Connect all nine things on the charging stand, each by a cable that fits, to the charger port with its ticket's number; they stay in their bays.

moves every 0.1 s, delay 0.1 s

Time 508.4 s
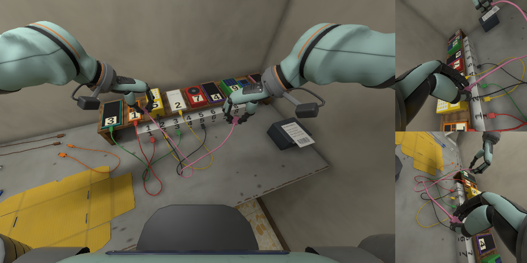C554 R525569309500600500405500532011t514526604i521550605m506549605e616527279 L460569319500600500426500432008t513472605i520452605m505452605e377533271 E500548

B505486503
B504489503
hold
hold
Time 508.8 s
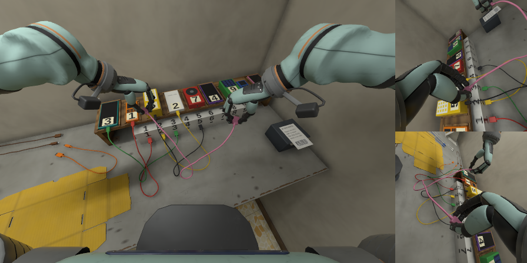C554 R525569309500600500405500532011t514526604i521550605m506549605e616527278 L460569319500600500426500432008t513472605i520452605m505452605e377533271 E500548

hold
hold
hold
hold
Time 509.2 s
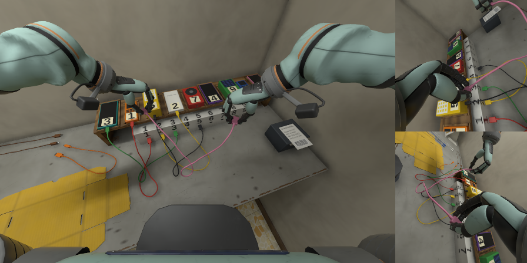C554 R525569309500600500405500532011t514526604i521550605m506549605e617527279 L460569319500600501426501432008t513472605i520452605m505452605e378533271 E500548

hold
hold
hold
hold
